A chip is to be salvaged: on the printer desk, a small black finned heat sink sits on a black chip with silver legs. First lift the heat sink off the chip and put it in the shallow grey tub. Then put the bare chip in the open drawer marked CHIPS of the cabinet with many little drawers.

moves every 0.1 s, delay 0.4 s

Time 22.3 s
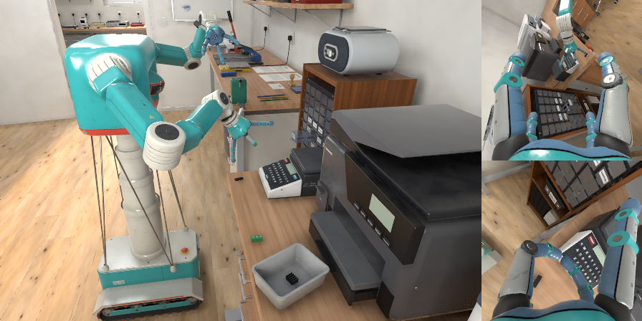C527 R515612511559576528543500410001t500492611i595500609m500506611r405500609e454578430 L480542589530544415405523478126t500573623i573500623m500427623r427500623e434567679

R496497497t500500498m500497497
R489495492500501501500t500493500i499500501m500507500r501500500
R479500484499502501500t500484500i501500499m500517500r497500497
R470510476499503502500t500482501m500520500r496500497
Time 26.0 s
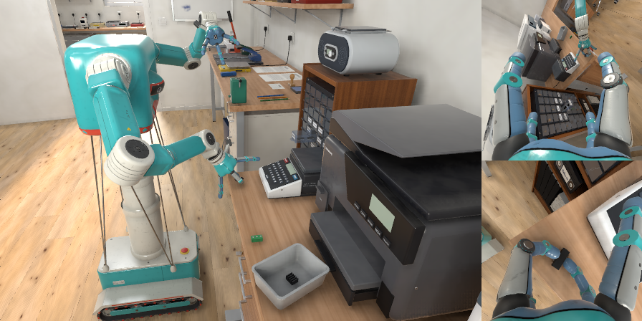C527 R499640493556579525540500408011t500488611i596500609m500512611r408500612e433583419 L480542589530544415405523478126t500573623i573500623m500427623r427500623e434567679

Ri495500504m500493496r504500503
Rt500504498i495500504m500494497r504500503
Ri494500504m500493496r504500503
Ri494500504
Ri494500504
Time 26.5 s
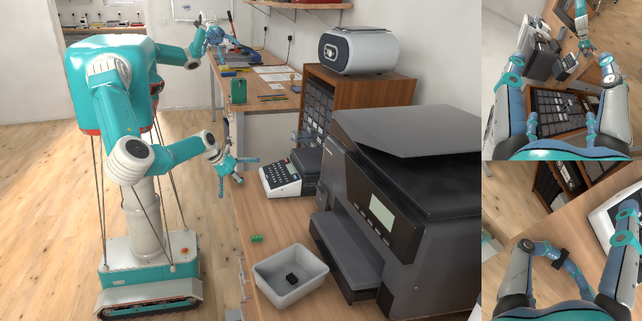C527 R499641493556579525540500408010t500488610i591500612m500511610r411500614e433583419 L480542589530544415405523478126t500573623i573500623m500427623r427500623e434567679

R499497500i494500503
R499494500i494500503
R500488500m500494497
R499483500t500502499i496500502m500497498
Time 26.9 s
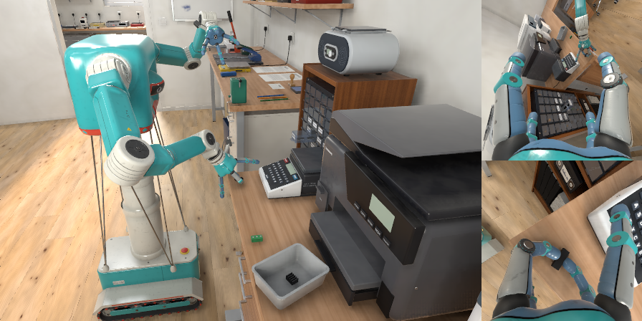C527 R499641493556579525540500408010t500488610i585500617m500511610r415500617e433583419 L480542589530544415405523478126t500573623i573500623m500427623r427500623e434567679

R500475501i500500501m500498499r498500498
R502466503i503500499r497500498
R507458509500499500500t500501499i504500498m500497498r496500497
R513455515500498499500i504500497
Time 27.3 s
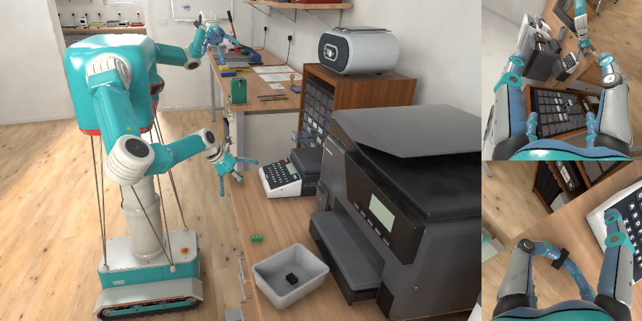C527 R498638493556579525540500408010t500488610i579500620m500511610r415500618e434581418 L480542589530544415405523478126t500573623i573500623m500427623r427500623e434567679

R521459522501495498500
R528466528502492497500
R533477532502490496500
R535486535503488495500
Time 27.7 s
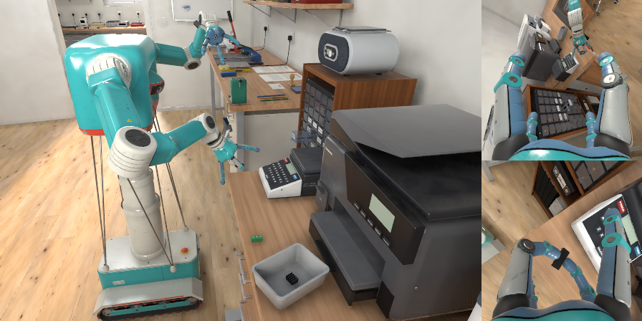C527 R501622496556579525541500409011t500488610i581500619m500512611r414500617e440574418 L480542589530544415405523478126t500573623i573500623m500427623r427500623e434567679

R537492536504487495500
R538497535504487495500t500503499
R538501535504487494500i499500501m500496498
R537504536504487495500t500504498i497500502m500495497r499500499
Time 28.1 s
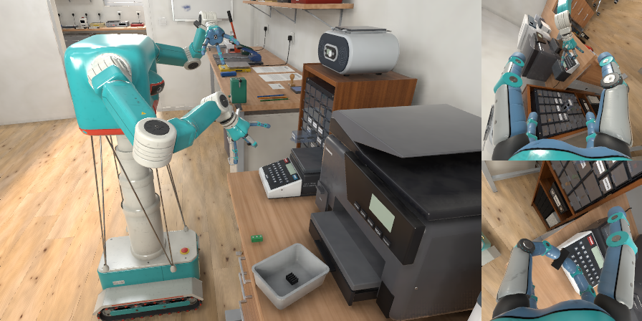C527 R514610509556575534552500415011t500487610i584500618m500512610r414500617e453574427 L480542589530544415405523478126t500573623i573500623m500427623r427500623e434567679

R537506536504487496500i495500503m500494497
R537506534505488496500t500504497i495500503m500493496r501500500
R532507530504491497500t500505497i496500502m500492496
R526507526502494498500i497500502
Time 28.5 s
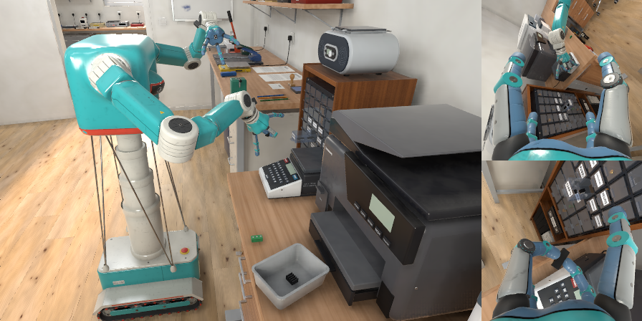C527 R530610525553569550568500427010t500488611i584500618m500512610r414500617e464577440 L480542589530544415405523478126t500573623i573500623m500427623r427500623e434567679

R519505520501496498500m500492495
R512503514i498500501r497500498
R506502508t500503498i499500500m500494497
R503501504t500502499i502500499m500497498r495500497
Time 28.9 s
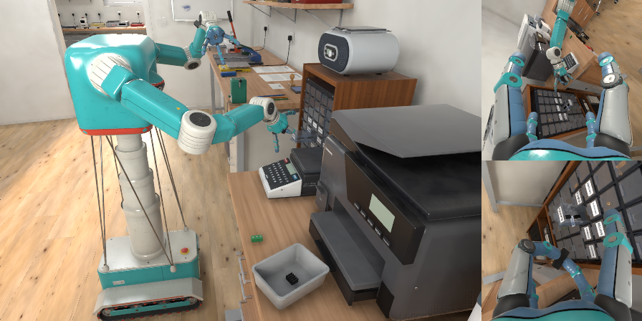C527 R546613539547563561579501438010t500488610i578500621m500511611r418500620e472577455 L480542589530544415405523478126t500573623i573500623m500427623r427500623e434567679

Ri504500498r494500496
Ri505500497r493500495
Ri504500497
hold
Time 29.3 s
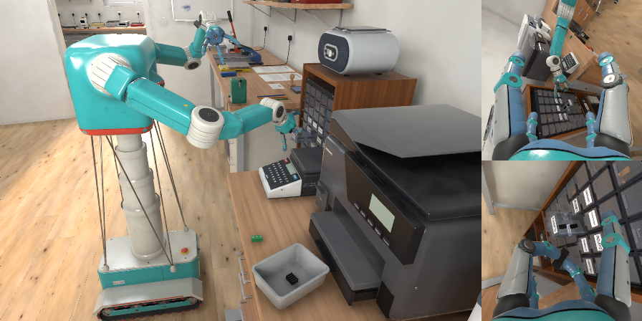C527 R551615545547562563580500440010t500488611i576500622m500511611r419500620e474578461 L480542589530544415405523478126t500573623i573500623m500427623r427500623e434567679

R500499501
R505499508i502500499r496500497
R510500517
R514502523
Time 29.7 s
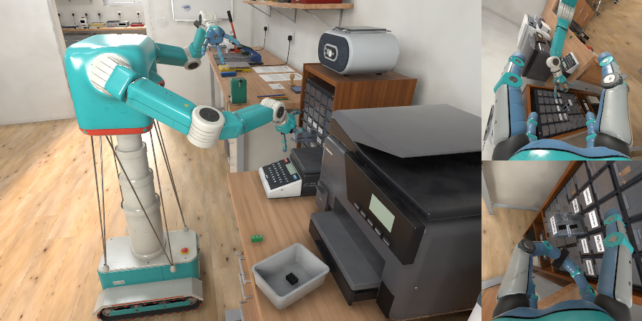C527 R551615545547562563580500440010t500488611i581500619m500512611r415500618e474578461 L480542589530544415405523478126t500573623i573500623m500427623r427500623e434567679

R515505525500499500500
R516507525
R515509524
R511511519
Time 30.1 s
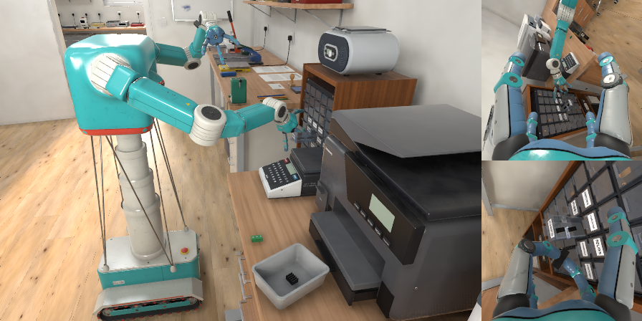C527 R555616550547562563580500440010t500488611i583500618m500512611r415500617e477577469 L480542589530544415405523478126t500573623i573500623m500427623r427500623e434567679

R507511513
R504509506
R501506502
R499503500r496500497
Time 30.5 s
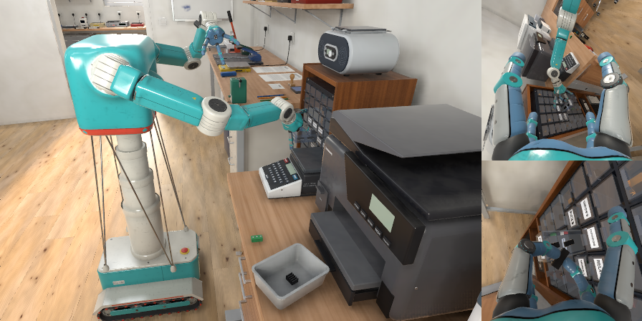C527 R562620561546562564581500441010t500488611i584500618m500512611r414500617e479577487 L480542589530544415405523478126t500573623i573500623m500427623r427500623e434567679

hold
hold
hold
Rt500501499m500498499r499500499
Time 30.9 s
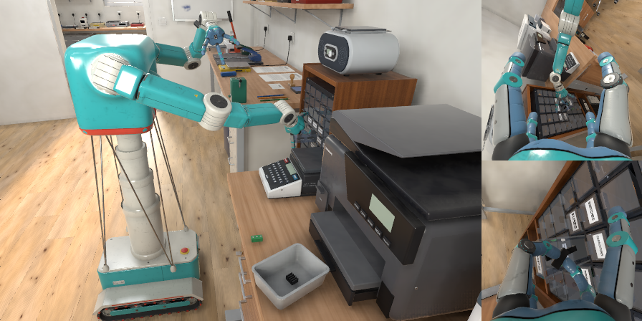C527 R563624563546562563581500441010t500488611i584500618m500512611r414500617e478577492 L480542589530544415405523478126t500573623i573500623m500427623r427500623e434567679

Rt500499500m500499500r501500500
Rt500498500m500502500
Rt500497500m500503500
Rt500497500m500504500r497500498
Ri502500499r495500497
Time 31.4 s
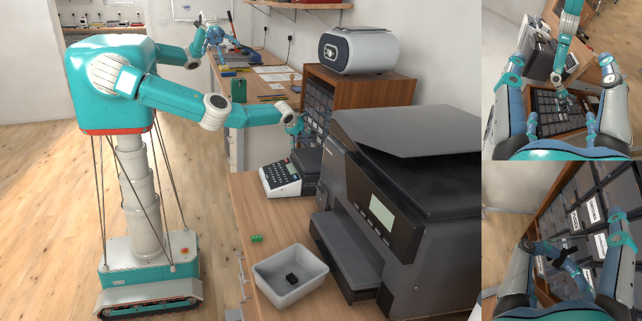C527 R563624563546562563581500441011t500487611i584500618m500512611r415500617e478577492 L480542589530544415405523478126t500573623i573500623m500427623r427500623e434567679

Ri507500496m500503500
Ri509500494r493500495
R499494500i508500494
R497488499i505500496r492500494
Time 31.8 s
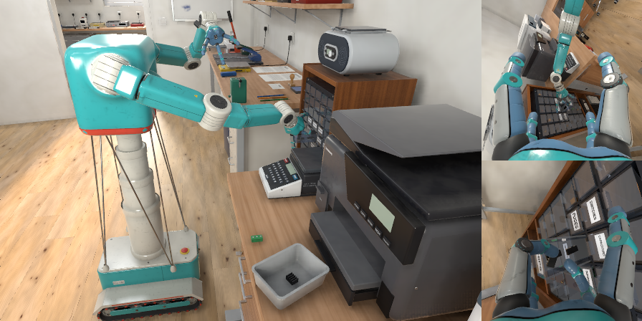C527 R563624563546562563581500441018t500484611i584500617m500515611r416500618e478577492 L480542589530544415405523478126t500573623i573500623m500427623r427500623e434567679

R493480495t500492500m500508500r493500494
R485475490501500500500t500484501m500516502
R476473485t500482507i503500497m500523511
R468473480t500482511m500519511r497500497
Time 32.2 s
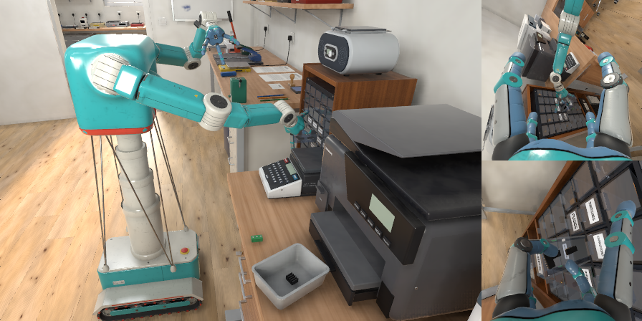C527 R563622563546562563581500441020t500484611i592500612m500517611r409500613e478577490 L480542589530544415405523478126t500573623i573500623m500427623r427500623e434567679

R466476479t500488509r497500497
R469481482i503500497r497500497
R476486486r498500498
R483490491i503500497
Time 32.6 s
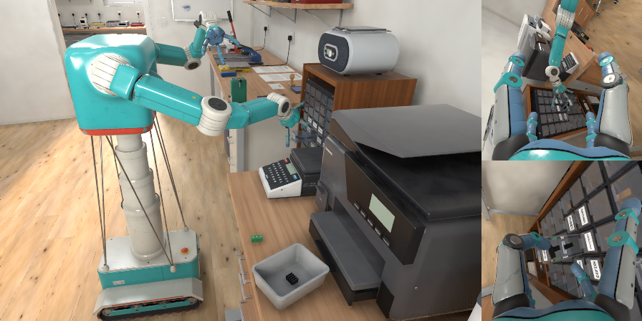C527 R553612557547561564581500441059t500465618i594500610m500537620r406500611e478575471 L480542589530544415405523478126t500573623i573500623m500427623r427500623e434567679

R489494494i503500497
Rr498500498
hold
Rr498500498
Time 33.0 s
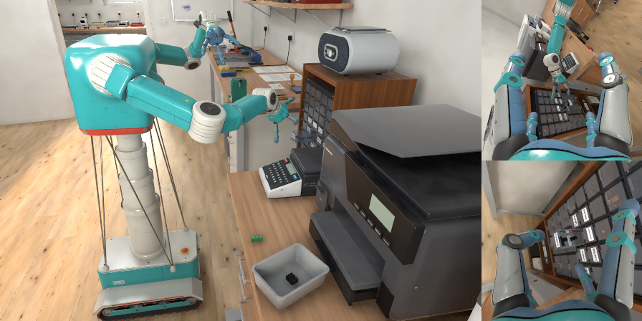C527 R543606551546561564581500441070t500458623i594500611m500542622r407500611e475574458 L480542589530544415405523478126t500573623i573500623m500427623r427500623e434567679

Rr498500498
R499498500
Rr498500498
hold
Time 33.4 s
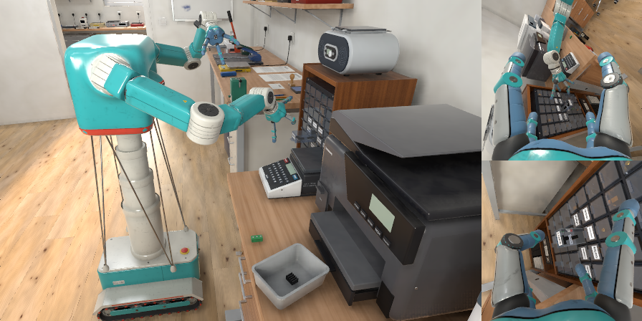C527 R542606550546562564581501441070t500458622i594500611m500542622r408500612e475573457 L480542589530544415405523478126t500573623i573500623m500427623r427500623e434567679

hold
hold
hold
hold
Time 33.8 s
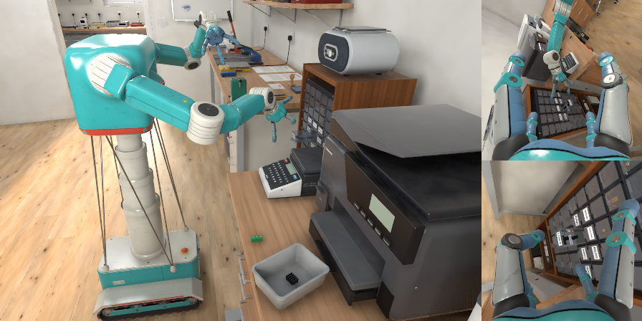C527 R542605550546562564581501441070t500458622i594500611m500542622r410500613e475573457 L480542589530544415405523478126t500573623i573500623m500427623r427500623e434567679

hold
hold
hold
hold
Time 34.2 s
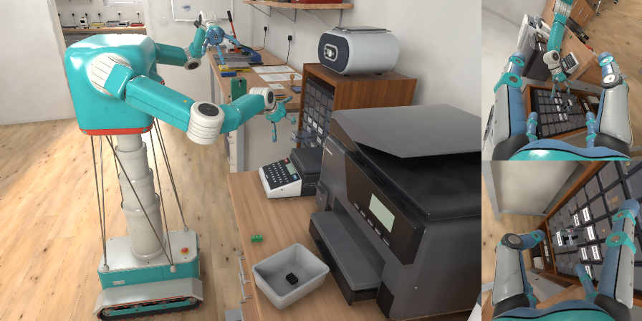C527 R542605550546562564581501441070t500458622i594500611m500542622r410500614e475573457 L480542589530544415405523478126t500573623i573500623m500427623r427500623e434567679

done
